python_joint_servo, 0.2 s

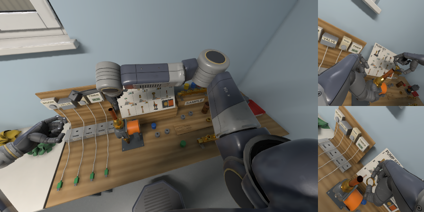R joints 4 102 -87 89 67 -80 70, 484 97 413, 0 0 -100, 96 30 0, 12, tips 18 28 107, 18 65 108, 6 45 64, -10 43 57, -22 42 52. L joints 91 31 -48 101 99 -88 21, 413 291 401, 8 -95 -30, -100 -9 0, 30, tips 16 -16 107, 16 -78 107, 6 -44 74, -10 -40 66, -22 -39 59. Torso joints 779. Base. Head -14 49. Camera 109 -18 788, 64 -16 -75, -25 -97 0
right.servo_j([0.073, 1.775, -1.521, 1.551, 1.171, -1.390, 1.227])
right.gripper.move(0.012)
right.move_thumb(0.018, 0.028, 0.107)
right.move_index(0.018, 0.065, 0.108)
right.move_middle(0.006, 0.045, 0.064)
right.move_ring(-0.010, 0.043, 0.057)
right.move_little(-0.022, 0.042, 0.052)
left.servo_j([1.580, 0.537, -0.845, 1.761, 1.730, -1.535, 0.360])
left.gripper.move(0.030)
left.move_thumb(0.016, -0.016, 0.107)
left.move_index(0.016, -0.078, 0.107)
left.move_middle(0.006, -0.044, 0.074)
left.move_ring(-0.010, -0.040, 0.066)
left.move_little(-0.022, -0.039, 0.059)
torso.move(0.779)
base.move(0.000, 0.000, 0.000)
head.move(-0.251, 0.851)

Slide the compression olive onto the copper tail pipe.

right.servo_j([0.032, 1.746, -1.488, 1.462, 1.249, -1.400, 1.179])
right.gripper.move(0.000)
right.move_thumb(0.018, 0.030, 0.106)
right.move_index(0.019, 0.061, 0.106)
right.move_ring(-0.011, 0.043, 0.057)
left.servo_j([1.579, 0.538, -0.845, 1.759, 1.731, -1.534, 0.359])
left.move_little(-0.021, -0.039, 0.059)
